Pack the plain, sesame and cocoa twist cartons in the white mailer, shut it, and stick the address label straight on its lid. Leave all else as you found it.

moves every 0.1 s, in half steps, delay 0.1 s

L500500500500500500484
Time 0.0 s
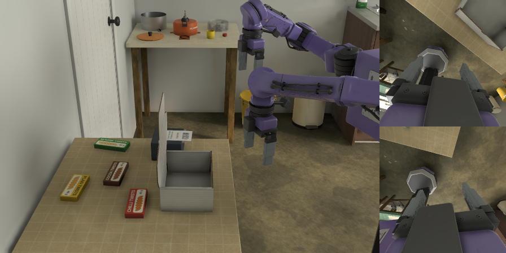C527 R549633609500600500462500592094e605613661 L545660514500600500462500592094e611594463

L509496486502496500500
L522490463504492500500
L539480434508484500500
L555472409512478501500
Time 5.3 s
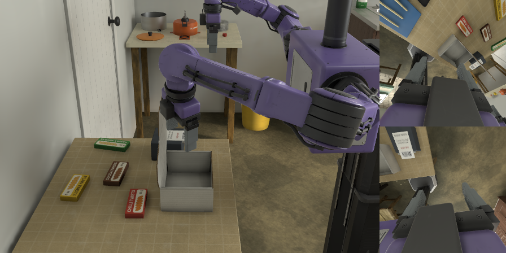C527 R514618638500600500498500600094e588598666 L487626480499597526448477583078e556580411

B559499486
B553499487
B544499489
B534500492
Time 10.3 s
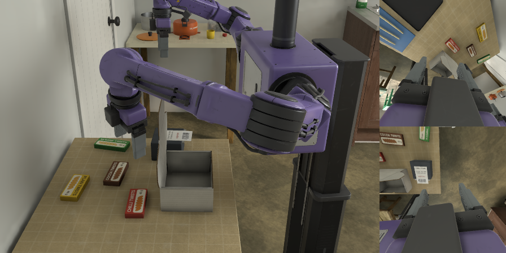C527 R469622625498600497481503598078e538600664 L461626470497597526442477578078e530580408

R425568408483458510500
R422572403483456510500
R420572401485456510500
R420572401487458511500
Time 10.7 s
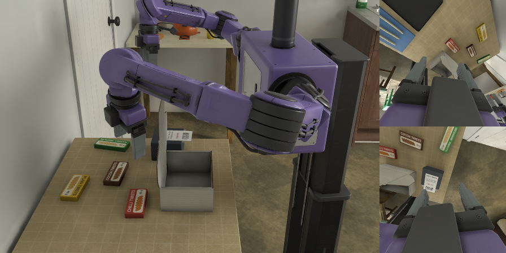C527 R458633611496599487459510591078e529602662 L461626470497597526442477578078e530580408

R420570399487460511500e412546461
R420570397489462511500e410552452
R420570397491462509500
R422568397493464509500
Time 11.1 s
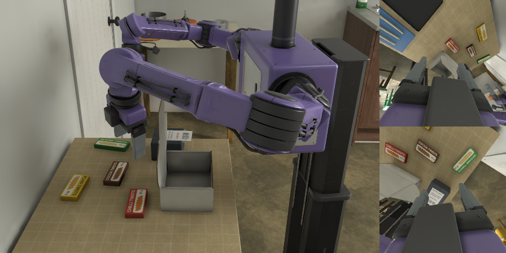C527 R443646593495598479437513577078e513609656 L461626470497597526442477578078e530580408

R422568397495466508500
R424566398495466508500
R424566396497466508500e425550408
R426566396499466510500e430548398
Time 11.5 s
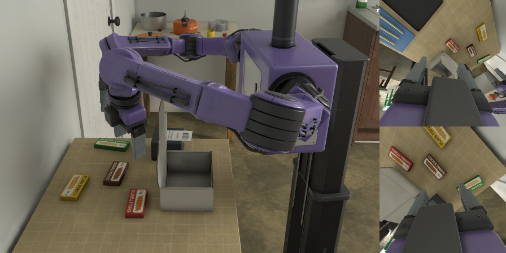C527 R428659573497597475420512559078e494619639 L461626470497597526442477578078e530580408

R427564394499466510500e437544391
R429564394501464510500e444534384
R431566394501462510500e451528376
R432566396501460512500e459520373
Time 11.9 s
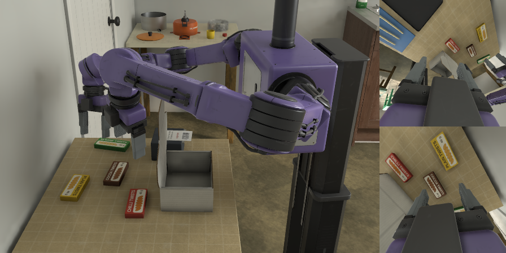C527 R415670554498597474408508539078e483626618 L461626470497597526442477578078e530580408

R439568405501462512500e469514374
R448568418501464512500
R462568438501470510500
R474564459501476508500
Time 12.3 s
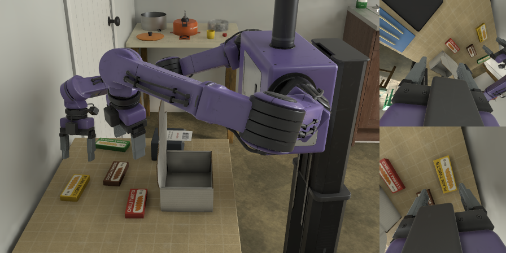C527 R407681540498597474402503520078e479627601 L461626470497597526442477578078e530580408

R484546478501486506500
hold
hold
hold
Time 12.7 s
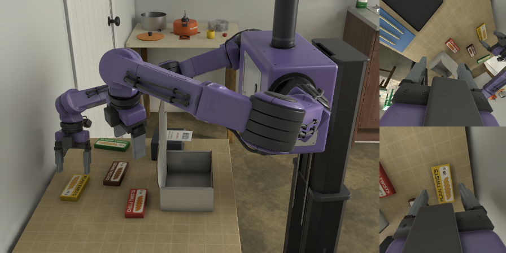C527 R404688536497597474401500511078e479627590 L461626470497597526442477578078e530580408

hold
R500518500
R500538498
R500554498
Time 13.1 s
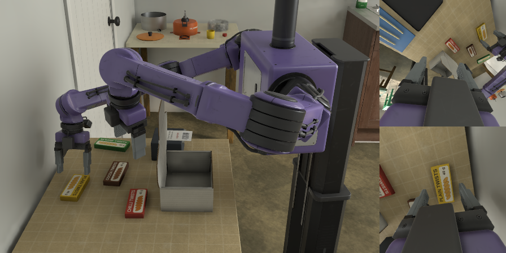C527 R404690536497597475401500512078e479628590 L461626470497597526442477578078e530580408

R500558498
R500554500
R500546500
R500530500
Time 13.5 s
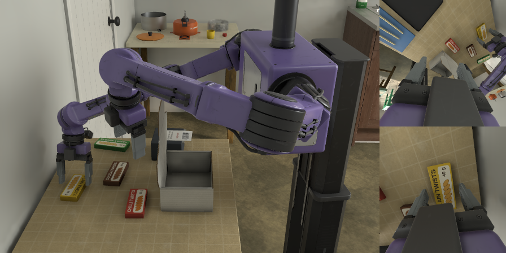C527 R404700536497597474401500512078e480629586 L461626470497597526442477578078e530580408

R500514500
hold
hold
R500500500500500500474
hold
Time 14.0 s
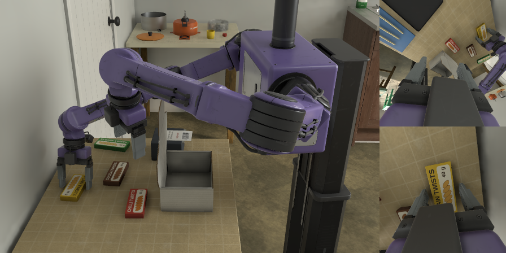C527 R404703536497597474401500512078e480630583 L461626470497597526442477578078e530580408

hold
hold
R500494500
R502474500e500504520
